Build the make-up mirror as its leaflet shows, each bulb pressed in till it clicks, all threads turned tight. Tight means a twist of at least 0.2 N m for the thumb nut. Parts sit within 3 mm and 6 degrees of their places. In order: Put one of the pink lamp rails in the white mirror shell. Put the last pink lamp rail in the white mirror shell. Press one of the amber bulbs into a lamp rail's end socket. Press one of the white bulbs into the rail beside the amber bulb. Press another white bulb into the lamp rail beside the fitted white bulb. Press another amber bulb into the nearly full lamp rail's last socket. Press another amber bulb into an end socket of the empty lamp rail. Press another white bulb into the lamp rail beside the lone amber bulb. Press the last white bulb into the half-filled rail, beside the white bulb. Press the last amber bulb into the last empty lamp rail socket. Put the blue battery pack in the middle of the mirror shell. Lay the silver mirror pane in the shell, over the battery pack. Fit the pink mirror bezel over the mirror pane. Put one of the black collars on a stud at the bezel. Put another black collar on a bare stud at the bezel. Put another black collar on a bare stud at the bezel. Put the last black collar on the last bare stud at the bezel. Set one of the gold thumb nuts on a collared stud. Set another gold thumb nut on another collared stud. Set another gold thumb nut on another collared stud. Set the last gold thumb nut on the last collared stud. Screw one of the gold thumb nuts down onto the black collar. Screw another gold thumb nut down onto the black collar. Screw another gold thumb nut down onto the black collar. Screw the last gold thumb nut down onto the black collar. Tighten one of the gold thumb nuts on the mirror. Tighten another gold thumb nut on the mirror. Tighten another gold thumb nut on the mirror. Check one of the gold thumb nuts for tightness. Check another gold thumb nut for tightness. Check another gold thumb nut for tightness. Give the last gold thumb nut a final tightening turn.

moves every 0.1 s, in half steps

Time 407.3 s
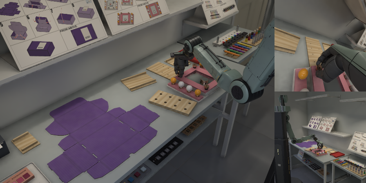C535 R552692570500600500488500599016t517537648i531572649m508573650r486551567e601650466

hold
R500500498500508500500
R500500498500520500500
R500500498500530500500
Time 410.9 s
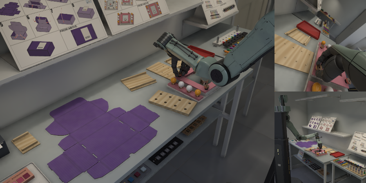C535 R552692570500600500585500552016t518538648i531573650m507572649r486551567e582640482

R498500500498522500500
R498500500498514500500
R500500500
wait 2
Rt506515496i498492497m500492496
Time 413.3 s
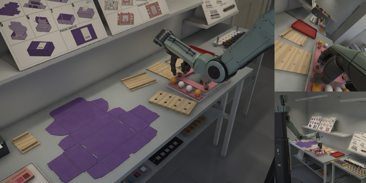C535 R552688570500600500589500546041t520526649i531586650m508586650r487548580e580637485

R509474508500484500500
R514486511500474500500
R514496513500466500500
R514500513500464500500
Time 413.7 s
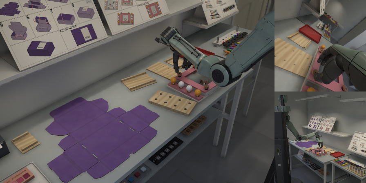C535 R555686573500600499577500564041t520526649i531586650m508586650r487548580e584640482

R516500513500464500500
R518500514502464500500
R518500514502464500500
R516500513502462500500
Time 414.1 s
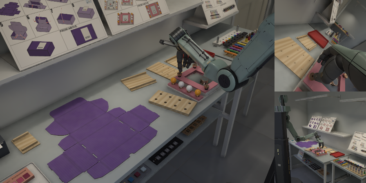C535 R558686576500600500556500583041t520526649i531586650m508586650r487548580e590644478

R518498514500462500500
R518500514500464502500
R517500516502464502500
R518502514502464500500
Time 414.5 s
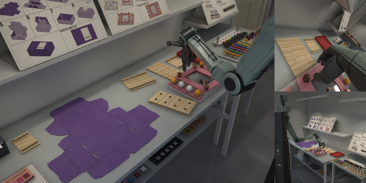C535 R562686579500600500531500595041t520526649i531586650m508586650r487548580e596646475

R516500513500464500500
R516500513500464500500
R517500516502464500500
R517500516502464502500
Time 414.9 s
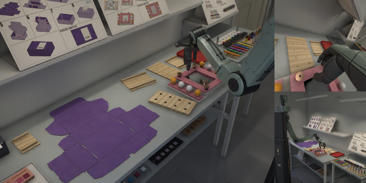C535 R566686583500600500503500600041t520526649i531586650m508586650r487548580e601647475

R518498514500464502500
R516500513500464500500
R514500513500464500500
R514500513500464500500
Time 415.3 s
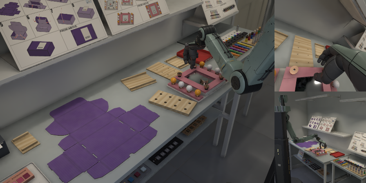C535 R569686586501600500475500597041t520526649i531586650m508586650r487548580e604647477

R514498513500464500500
R514500511500462502500
R513500509500462502500
R511500508500464500500
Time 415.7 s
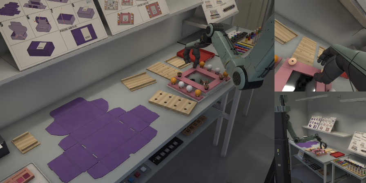C535 R572686588500600500448500586041t520526649i531586650m508586650r487548580e607646481

R509500508500464500500
R509500508500464502500
R509500508500464502500
R511502508500466500500
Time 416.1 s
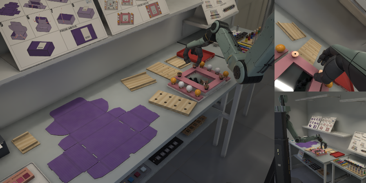C535 R573686590500600500427500568041t520526649i531586650m508586650r487548580e609643488

R512500511500468500500
R517504516500476500500
R523510519
R521510516
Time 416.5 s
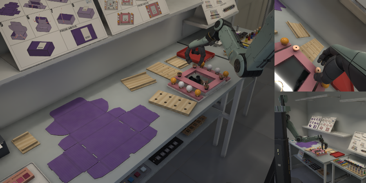C535 R578688593500600500418500557041t520526649i531586650m508586650r487548580e611639494

R511504508
hold
hold
hold
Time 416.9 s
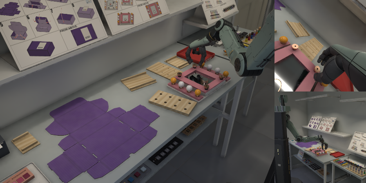C535 R578688594500600500418500557041t520526649i531586650m508586650r487548580e611639495

hold
hold
hold
R500502500500492500500
R500506500500484500500
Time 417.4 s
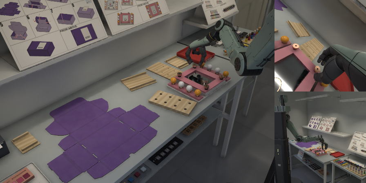C535 R578688594500600500416500554041t520526649i531586650m508586650r487548580e612638496

R500512500500480500500
R500514500500480500500
R500514502500488500500
R502516500500496500500
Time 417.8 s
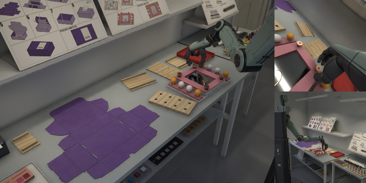C535 R578691594500600500410500544041t520526649i531586650m508586650r487548580e612636499

hold
R500502500
hold
hold
Rt500503500i500499500m500498500
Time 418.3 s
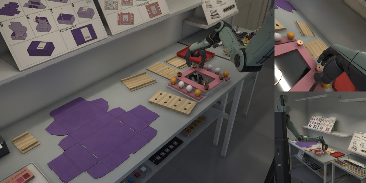C535 R578692594500600500410500544041t520526649i531586650m508586650r487548580e612636499

Rt500506500i500496500m500495500
hold
Rt500505500i500496500m500495500
Rt500505500i500496500m500495500
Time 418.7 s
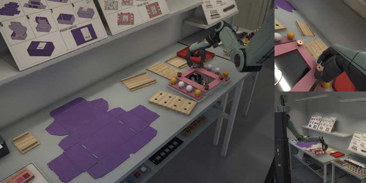C535 R578692594500600500410500544029t520533649i531581650m508580650r487548580e612636499

Rt500505500i500496500m500495500
Rt499505500i500496500m500495500
Rt499500500i500496500m500495500
Ri500496500m500498500
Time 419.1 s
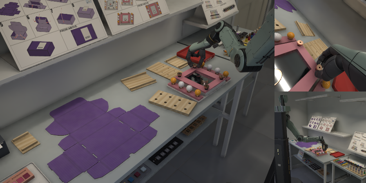C535 R578692594500600500410500544021t519535649i531576650m508575650r487548580e612636499

Ri500496500m500500499
Rt500502499i500501500m500498499
Rt501514497i499496499m499493498r500500498
Rt502523493i499491497m499489496r500500496
Rt502524492i499489496m499488495
R500500500500502500500r500500496
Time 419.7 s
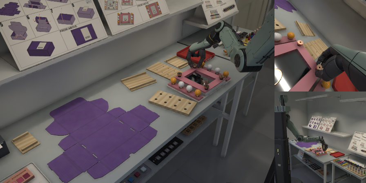C535 R578692594500600500410500544017t520538648i531574649m508574650r487548576e612636499

R498498500500516500500i498490497r500500497
R498498500500532500500t502522493r500500497
R498498500500538500500t502523492i498490497m500488495r500501497
R498500500500538500500t503527490i498488496m500487494r500501497
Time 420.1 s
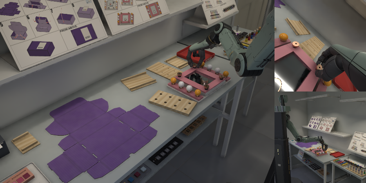C535 R578692594500600500421500561017t519538649i531574649m508574650r487549572e611639494

R500500500502538500500t503529489i498487496m499485494r500501497
R498498498502540500500t504531488i497486495m499484493r500501497
R498498500500540500500
R498500500500538500500t503527490i498487496m499486494r500501498
